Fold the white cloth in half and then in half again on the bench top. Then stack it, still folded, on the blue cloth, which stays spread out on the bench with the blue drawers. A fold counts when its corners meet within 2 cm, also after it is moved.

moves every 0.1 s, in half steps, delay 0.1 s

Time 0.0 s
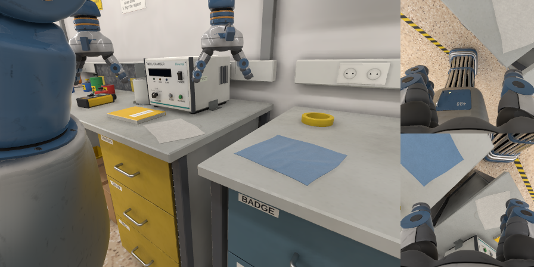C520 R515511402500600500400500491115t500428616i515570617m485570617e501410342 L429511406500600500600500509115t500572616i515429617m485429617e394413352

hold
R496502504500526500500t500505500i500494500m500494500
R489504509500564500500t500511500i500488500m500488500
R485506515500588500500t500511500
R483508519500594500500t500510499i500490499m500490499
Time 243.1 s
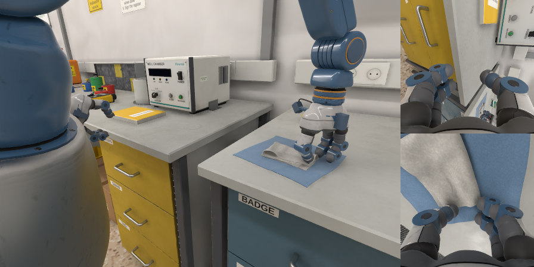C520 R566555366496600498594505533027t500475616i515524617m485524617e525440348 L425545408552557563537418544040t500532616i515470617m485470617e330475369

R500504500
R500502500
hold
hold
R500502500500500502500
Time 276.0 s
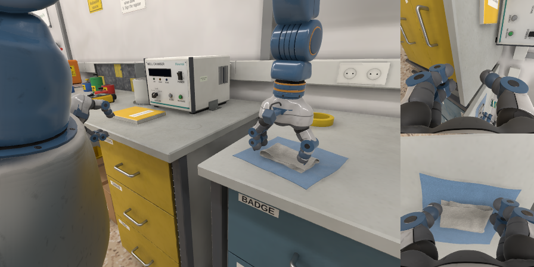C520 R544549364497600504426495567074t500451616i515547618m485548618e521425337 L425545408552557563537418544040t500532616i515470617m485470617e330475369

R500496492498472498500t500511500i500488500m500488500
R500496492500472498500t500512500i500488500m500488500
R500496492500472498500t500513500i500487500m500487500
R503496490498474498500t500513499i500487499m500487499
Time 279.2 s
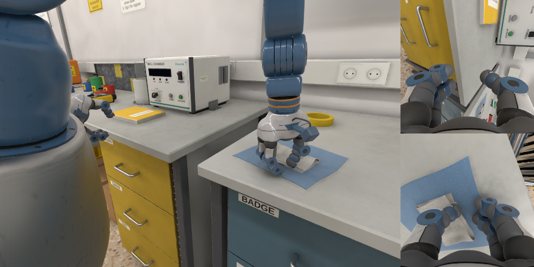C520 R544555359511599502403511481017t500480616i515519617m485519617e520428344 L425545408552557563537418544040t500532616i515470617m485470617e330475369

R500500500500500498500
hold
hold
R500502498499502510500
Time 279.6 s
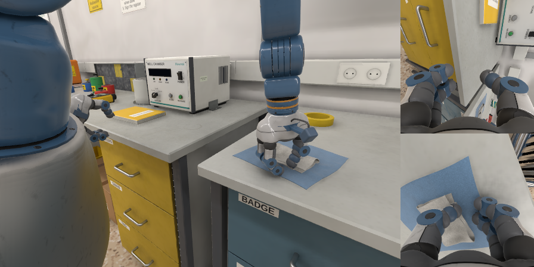C520 R544555359512599502403512481017t500480616i515519617m485519617e519427345 L425545408552557563537418544040t500532616i515470617m485470617e330475369

R502502500497502518500t500498500i500502500m500502500
R506500498497500516500
R504498500499498512500t500496500i500503500m500503500
R502498502t500495500i500503500m500503500
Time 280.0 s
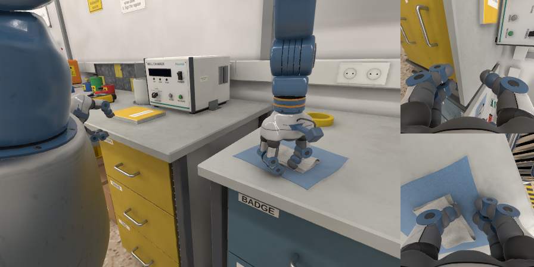C520 R545555359501600500402501481019t500479616i515521617m485520617e526430335 L425545408552557563537418544040t500532616i515470617m485470617e330475369

R504500500t500495500
Rt500495500
hold
R500500500
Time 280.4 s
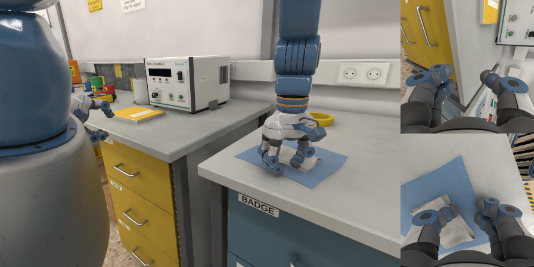C520 R545555359500600500402501481027t500473615i515523617m485523617e526430334 L425545408552557563537418544040t500532616i515470617m485470617e330475369

Rt500499501
hold
R500502500500498492500t500500501
R500502498503494484500t500501501
hold
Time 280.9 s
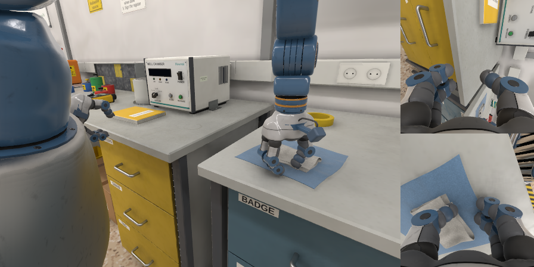C520 R546556359506600502403507479027t500474616i515523617m485523617e524429338 L425545408552557563537418544040t500532616i515470617m485470617e330475369

R498500500500498496500t500501500
hold
hold
Rt500501500
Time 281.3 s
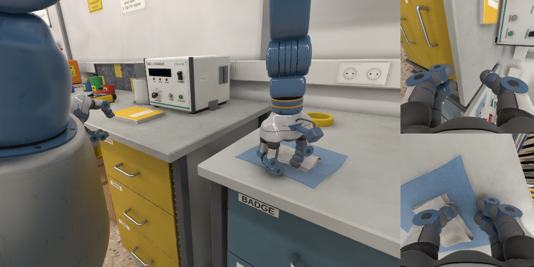C520 R545556359508600502403508478026t500475616i515523617m485523617e523428340 L425545408552557563537418544040t500532616i515470617m485470617e330475369

hold
Rt500499500i500502500m500502500
R504500498i500503500
R506500498t500498499m500503500
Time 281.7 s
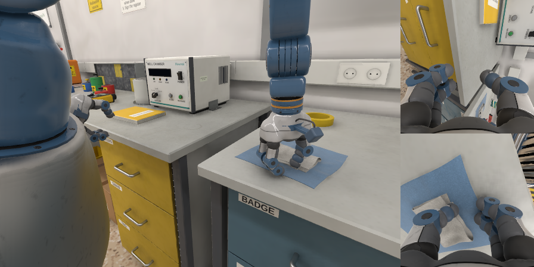C520 R546556359508600502403508478026t500475616i515524617m485523617e523428340 L425545408552557563537418544040t500532616i515470617m485470617e330475369

R506502500t500496499i500504500m500504500
Rm500503500
R502500500m500503500
Rt500499501i500503501
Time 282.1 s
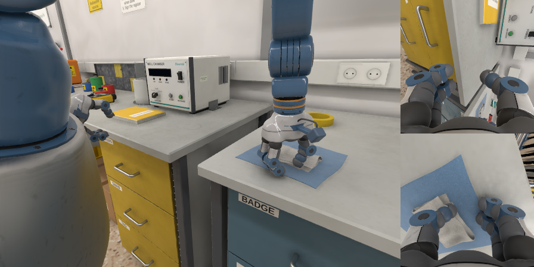C520 R546556359508600502403508478033t500471615i515527617m485526617e523429339 L425545408552557563537418544040t500532616i515470617m485470617e330475369

Ri500501501m500503501
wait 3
R500498500
R500492500
R500486498
R500482498m500499500
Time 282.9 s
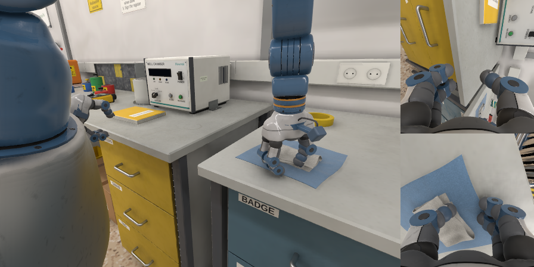C520 R546554359508600502403508478034t500471616i515527618m485528618e523428338 L425545408552557563537418544040t500532616i515470617m485470617e330475369

R500478500
R500476500
R500484500
hold
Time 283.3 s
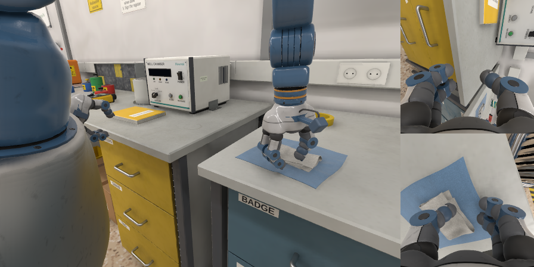C520 R546550359508600502403508478034t500471616i515527618m485527618e522424336 L425545408552557563537418544040t500532616i515470617m485470617e330475369

hold
R520498503500492504500t500498500i500502500m500502500 L512498495510510507500t500497500i500503500m500503500
R542496506498484508500t500493500i500507500m500508500 L525498487521520511500t500495500i500505500m500505500
R560494507497480510500t500488500i500512500m500513500 L537496482525522513500t500499500i500501500m500501500
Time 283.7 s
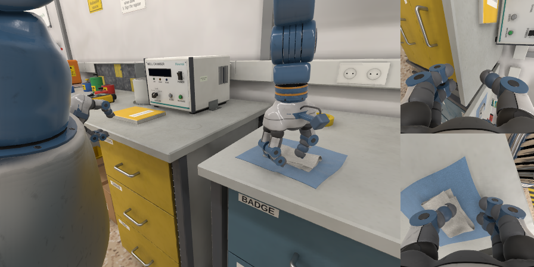C520 R549549360506600501404506474035t500471616i515528618m485528618e525426332 L427545407554556563542417538038t500531616i515471617m485471617e331475370

R568494508498480508500 L541496480525522513500t500497499i500502499m500503499
R574492510498480508500 L545496479525522513500t500498500i500502500m500502500
R573494512498480508500 L550496475525522513500i500502500
R564504510498480508500 L556496473523524515500t500496499i500503499m500503499
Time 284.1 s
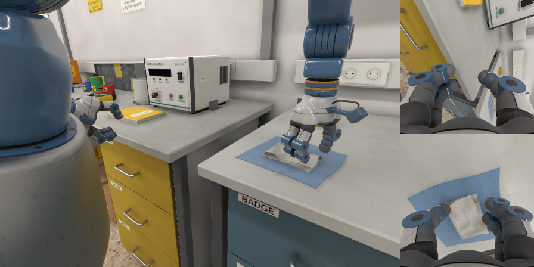C520 R564548362499600499409499459056t500460616i515538618m485539618e532435326 L436544403559549564555417514032t500528615i515473617m485473617e340476375

R550516507498482506500 L560494471523524515500t500494498i500505498m500505498
R528522504498486506500 L560494473525522513500t500500501i500501500m500501500
R510522501498490504500 L560496473525522513500t500501501i500499501m500499501
R502514500 L560496471525522513500t500503501
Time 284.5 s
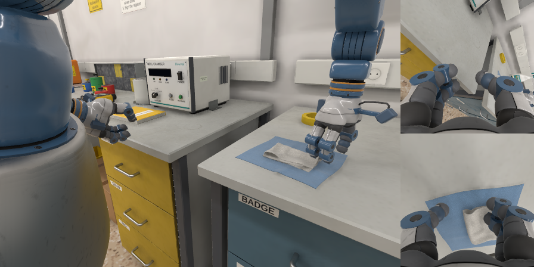C520 R573552363494600497415493449058t500459616i515539618m485540618e536444326 L449543397565545562564424488026t500525615i515476616m485476616e353476379

R500504500500498500500 L558494471523522513500
R500500500 L558494471523522513500
L560494471525522513500e570484508
L560494471525522513500e568482506
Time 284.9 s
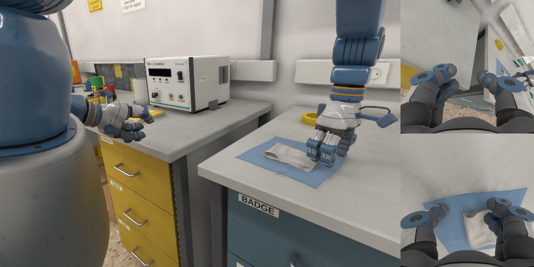C520 R573553363494600497415493447058t500459616i515539618m485540618e536445327 L462542391571541558567435464030t500527616i515475617m485475617e367474382

L560494471523524513500e564480502
L558494471523524513500
L558496473525522513500
L560494471525522513500
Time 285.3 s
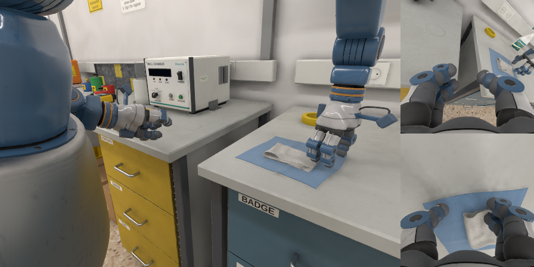C520 R573553363494600497415493447058t500459616i515539618m485540618e536445327 L475541385576538552565451441030t500527616i515474617m485475617e382470381

L560494471523522515500
L560494473523522515500
L558494473525522513500
L558496471525522513500
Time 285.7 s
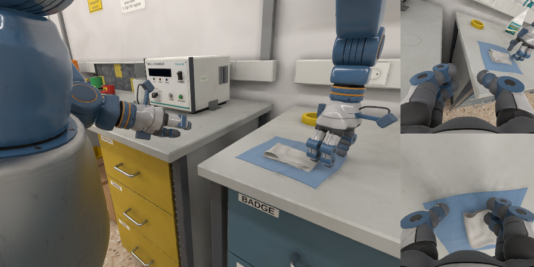C520 R573553363494600497415493447058t500459616i515539618m485540618e536445327 L488540379580537546558470424030t500527616i515474617m485475617e396466378

L560494471523522513500
L560494471523524513500
L558494471525524513500
L558494473525522513500
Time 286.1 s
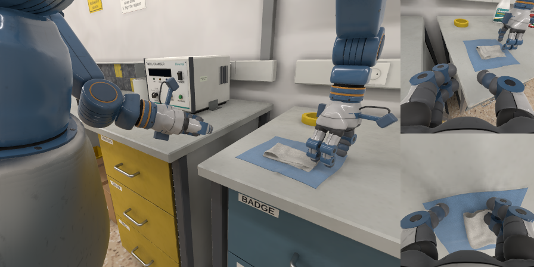C520 R573553363494600497415493447058t500459616i515539618m485540618e536445327 L501539373584538539545491411030t500527616i515474617m485475617e409461373

L560494473523522513500
L560494471523522515500
L558496473525522515500
L560498475525522513500e555486457
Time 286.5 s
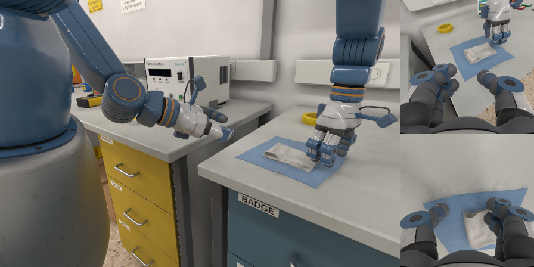C520 R573553363494600497415493447058t500459616i515539618m485540618e536445327 L514538367586541532529513405030t500527616i515474617m485475617e421457365

L561504479523522513500e553490455
L563508486523522513500
L563512490523522513500
L560518493521520513500
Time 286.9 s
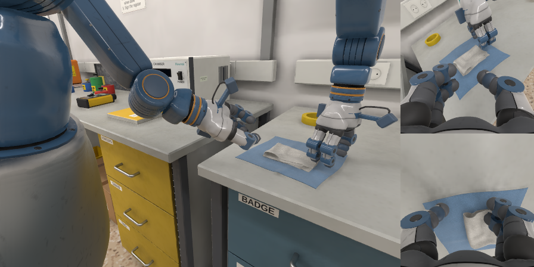C520 R573553363494600497415493447058t500459616i515539618m485540618e536445327 L528539364586544525511532406030t500527616i515474617m485475617e432457356

L560520499516514509500
L556524505508508504500
L550526507
L544524509
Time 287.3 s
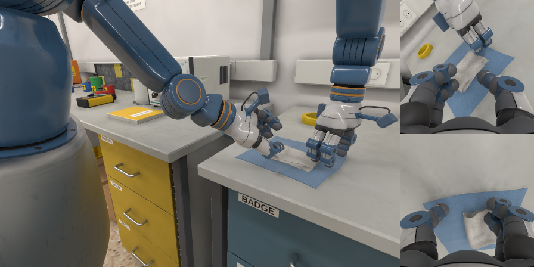C520 R573553363494600497415493447058t500459616i515539618m485540618e536445327 L541544364586547521500542409030t500527616i515474617m485475617e439466350

L540522508
L532520508
L526516505
L522512505
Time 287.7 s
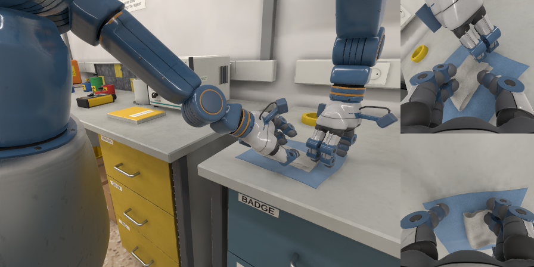C520 R573553363494600497415493447058t500459616i515539618m485540618e536445327 L549549366586547521500541409030t500527616i515474617m485475617e442477345

L516508505
L508504502
hold
hold
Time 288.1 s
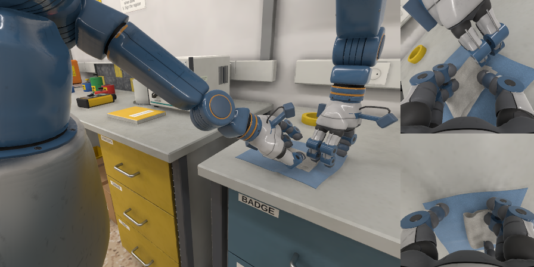C520 R573553363494600497415493447058t500459616i515539618m485540618e536445327 L552551367586547521500541409030t500527616i515474617m485475617e443480344

hold
L500500500
R500502500500500498500 L500502502
R500506500 L496506508
R498510500500500498500 L493510510
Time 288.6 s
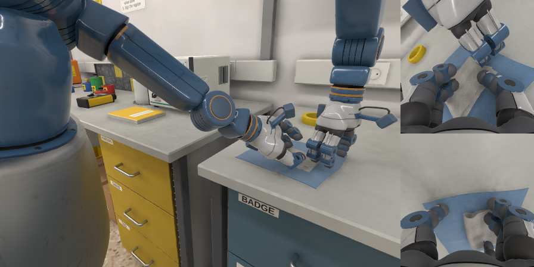C520 R573553363495600497415494447058t500459616i515539618m485540618e536445327 L552551367586547521500541409030t500527616i515474617m485475617e443481344

R498510500 L496512506502500500500
R500510500 L498514502
R502508498 L500512500
R500504498 L500506500
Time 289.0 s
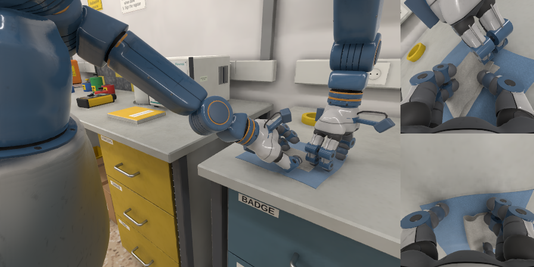C520 R573555363496600497415495447058t500460616i515539618m485540618e537446327 L551554368586547522500542409030t500527616i515474617m485475617e442484344

Rt500499500
L500504500
hold
Lt500501501
R500504500t500499500
hold
R502506498498500504500
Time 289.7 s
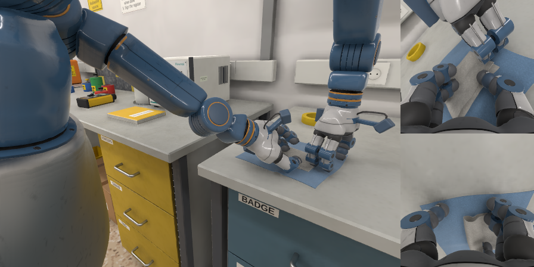C520 R573555364496600497415495447058t500459616i515539618m485540618e537446327 L551554368586547522500542409029t500526616i515474617m485475617e442484344

Rt500498500
R500506498498500504500t500496500i500503500m500502500
R496506498498502504500t500495500
R496506498498504502500t500495500
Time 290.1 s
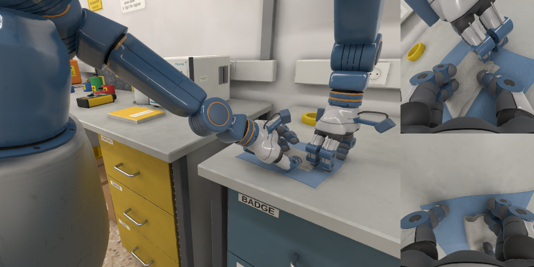C520 R573555363495600497415494447059t500459616i515540618m485541618e537447327 L551554368586547522500542409030t500527616i515474617m485475617e442484344

Rt500495500
Lt500502501
hold
hold
R498508498502502500500t500498501
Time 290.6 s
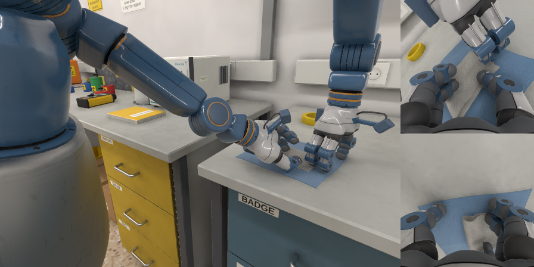C520 R573555363495600496415494448064t500455615i515542618m485542618e537446328 L551554368586547522500542409030t500527616i515474617m485475617e442484344

R498508498504502498500
Rt500499501
R500506498500500500500t500497501i500502500m500503500
R498506498500502500500
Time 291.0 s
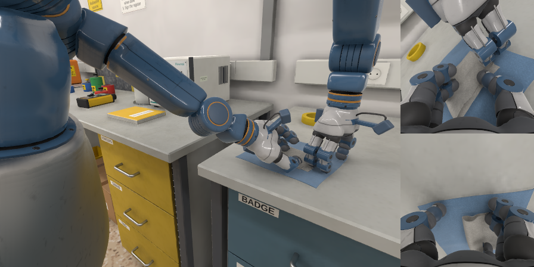C520 R573556363497600499414497449064t500455616i515542618m485542618e537445327 L551554368586547522500542409030t500527616i515474617m485475617e442484344

R494506498m500503500 Lt500502500
R496506498498502502500t500497500m500503499
R498506498m500503500
hold
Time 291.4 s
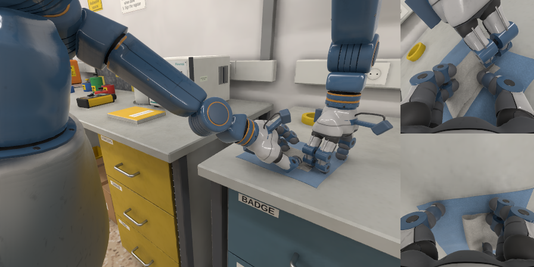C520 R572556363498600499413497450068t500453616i515544618m485544617e536444327 L551554368586547522500542409030t500527616i515474617m485475617e442484344

Rt500499500
Rm500502500
hold
Rt500500501 L500502498
Rt500501500m500501500 L500498498
L500494500t500502501
L498490500
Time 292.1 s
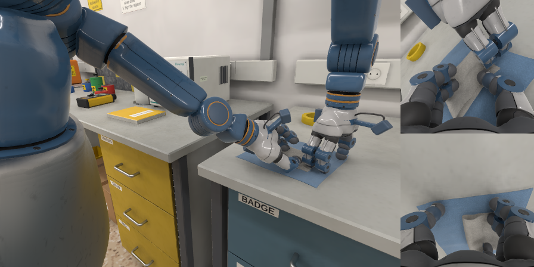C520 R572556363498600499413497450069t500453616i515544618m485546617e536444327 L551553368586547522500542409030t500527616i515474617m485475617e442483345

L496486502
Rm500499500 L492490500t500499500
L490496499
Rt500501500 L494498500
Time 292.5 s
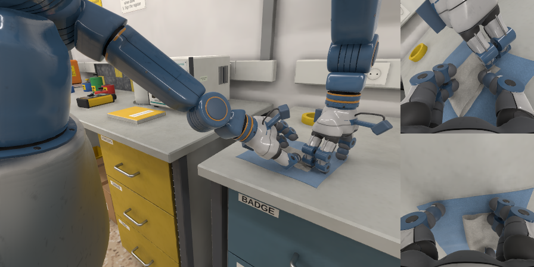C520 R572556363498600499413497450069t500453616i515544618m485546617e536444327 L549551368586547522500542409031t500528616i515474617m485475617e442480346

hold
hold
L504506500
Rm500499500 L506512500
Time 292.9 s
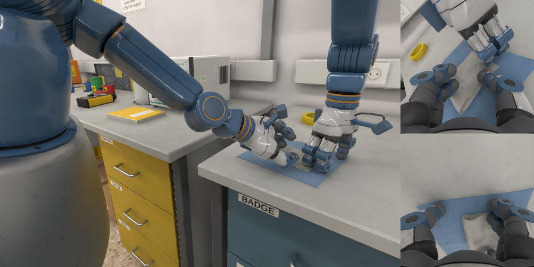C520 R572556363498600499413497450068t500453616i515544618m485545617e536444327 L549551368586547522500542409031t500528616i515474617m485475617e442480346

Rt500502500 L504514500
L502510500
Rm499499500
Rt500499501i500503500m499501501
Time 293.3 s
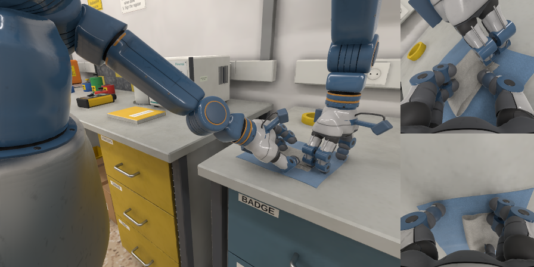C520 R572556363498600499413497450068t500454616i515544618m485545617e536445327 L550554368586547522500542409030t500527616i515474617m485475617e442483346

R496504498498502502500
R496504498498504502500t500498501m500502501
R496504498500504502500m500502500
hold
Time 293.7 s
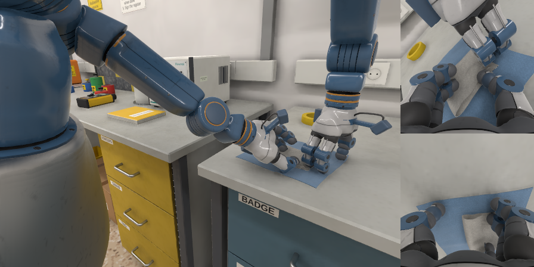C520 R572556363498600499413497452070t500453616i515546618m484545618e536444327 L550554368586547522500542409030t500527616i515474617m485475617e442483346

Rt500499500 Lt500500499
hold
Rm500502500
hold
R500506498498500502500t500497500i500502500m500504500
R498506496t500496499m500504499 Lt500501501
R494506496
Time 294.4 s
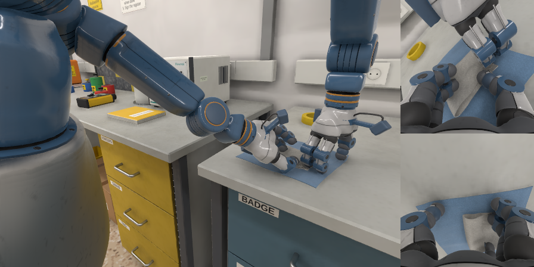C520 R572556363497600499412497452073t500452616i515547618m485548618e536444327 L550554368586547522500542409030t500527615i515474617m485475617e442483346

R496504496498500502500m500503499
R498504498t500498500
hold
hold
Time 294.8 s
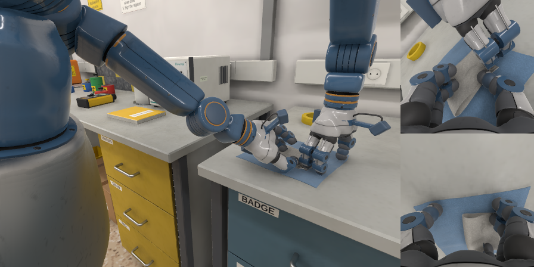C520 R571556363497600498412497452078t500449615i515548618m485550617e536444327 L550554368586547522500542409030t500527616i515474617m485475617e442483346

R498498498i500501500
R500494500m501500501
R502484500t500500501m500499501
R504476502t500501501
R512466509t500502500m500498500
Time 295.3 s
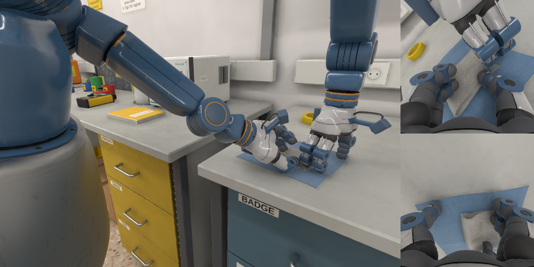C520 R571553363497600498412496452079t500448616i515548618m485550617e535442327 L550554368586547522500542409030t500527616i515474617m485475617e442483346

R523462515 L500500500
R535462524 L500496500
R540464528 L500488500
R539472526 L498482500
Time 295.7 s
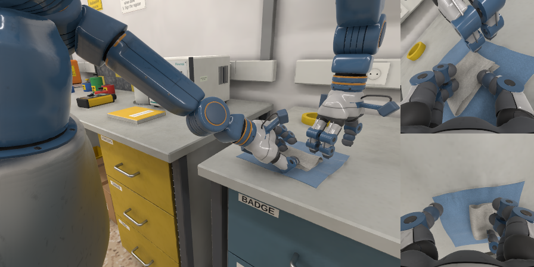C520 R577546367497600498412496452076t500450616i515548618m485549617e535442328 L550553368586547522500542409030t500527616i515474617m485475617e442481346

R531482520 L492482500
R517492511 L480482503
L472488504
L480492503
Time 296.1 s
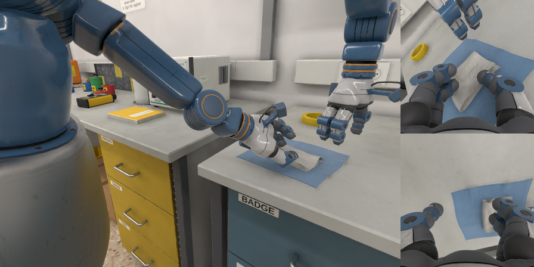C520 R583542370496600498412496452076t500450616i515548618m485549617e536445329 L547549369586547522500542409030t500527616i515474617m485475617e440475349

hold
hold
L502500500
R498500498t500503500i500498499m500497500
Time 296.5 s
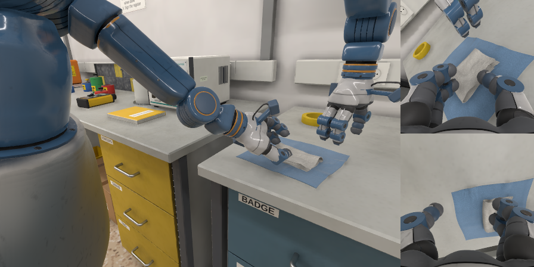C520 R583542370497600498412496452076t500450616i515548618m485549617e536445329 L545549369586547522500542409030t500527616i515474617m485475617e439474350

R485508489500496500500t500505500i500496499m500495500 L506500496498500500500
R471518478500494500500t500505500m500495500 L512500493
R465530476500494500500t500505500i500495500m500495500 L519502489
R471538478500494500500t500505500i500495500m500495500 L521506487
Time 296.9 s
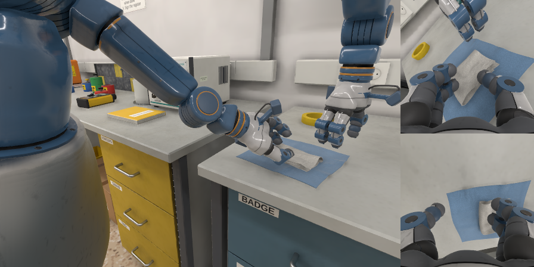C520 R578545367497600498414496450069t500454616i515545617m485545617e535443327 L547549368586547521500541409030t500527616i515474617m485475617e441476348

R483538487500494500500t500502500i500498500m500499500 L521508489
R492532496500494500500t500505500i500496500m500496500 L517506491
R498518498t500501500i500499500m500499500 L510504493
Rt500504500i500497500m500497500 L504506496
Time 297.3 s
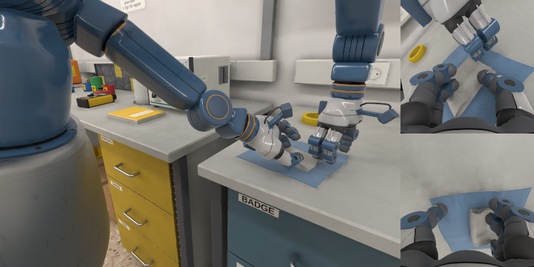C520 R575553365497600498416496446062t500458616i515542617m485542617e536445327 L551551366586547521500541409030t500527616i515474617m485475617e443479344

Rt500499500i500499500m500499500 L502504498
Rt500499500m500499500
Rt500499500
hold
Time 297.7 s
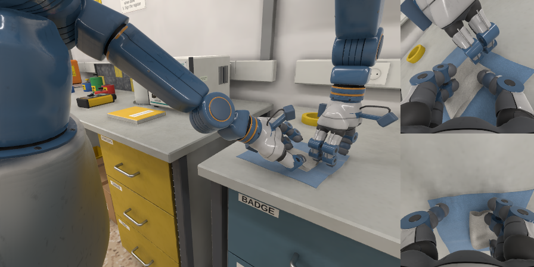C520 R575553365497600498416496446060t500458616i515541617m485541617e536445327 L552551366586547521500541409030t500527616i515474617m485475617e443480344

R498500500
R498506500500502500500 L498506500
R498510500 L498512498
R498512500502502500500 L498514496
R500510500 L500512496
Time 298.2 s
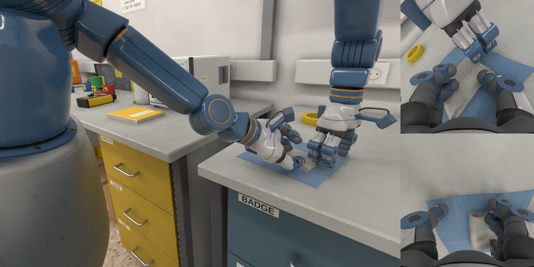C520 R575554365497600498416496447060t500458616i515541617m485541617e537446328 L551553365586547521500541409030t500527616i515474617m485475617e443482343

R500506500
Rt500497500i500503500m500503500 L500502498
R496502498t500496500
R494502498500502500500t500496500
